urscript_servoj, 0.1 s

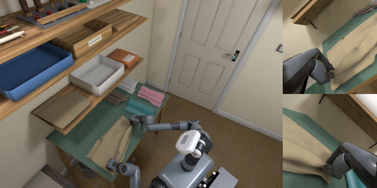R joints 31 50 -51 99 17 -39 50, 652 -154 54, 26 7 -96, 92 30 27, 0, tips 17 30 123, 23 46 123, 6 48 125, -13 48 121. L joints -13 28 -34 131 -25 -75 59, 452 199 62, 20 6 -98, -93 -30 -21, 0, tips 15 -31 123, 23 -46 124, 6 -47 124, -13 -48 121. Torso joints 620. Base. Camera -28 474 1365, 48 -51 -71, -68 -73 7
servoj([0.5329, 0.8685, -0.8972, 1.7313, 0.2961, -0.6885, 0.8709]) # right
rq_move(255) # right
set_thumb([0.017, 0.030, 0.123]) # right
set_index([0.023, 0.046, 0.123]) # right
set_middle([0.006, 0.048, 0.125]) # right
set_ring([-0.013, 0.048, 0.121]) # right
servoj([-0.2331, 0.4948, -0.5866, 2.2798, -0.4421, -1.3173, 1.0290]) # left
rq_move(255) # left
set_thumb([0.015, -0.031, 0.123]) # left
set_index([0.023, -0.046, 0.124]) # left
set_middle([0.006, -0.047, 0.124]) # left
set_ring([-0.013, -0.048, 0.121]) # left
set_torso([0.620])
set_base([0.000, 0.000, 0.0000])

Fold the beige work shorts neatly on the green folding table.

servoj([0.5302, 0.8671, -0.8873, 1.7341, 0.2825, -0.6819, 0.8758]) # right
set_thumb([0.021, 0.062, 0.110]) # right
set_index([0.022, 0.029, 0.115]) # right
set_middle([0.006, 0.038, 0.119]) # right
servoj([-0.2266, 0.4969, -0.5821, 2.2885, -0.4519, -1.3166, 1.0276]) # left
set_thumb([0.021, -0.063, 0.109]) # left
set_index([0.022, -0.029, 0.115]) # left
set_middle([0.006, -0.038, 0.119]) # left
set_ring([-0.013, -0.048, 0.120]) # left
set_base([0.000, 0.000, 0.0002])
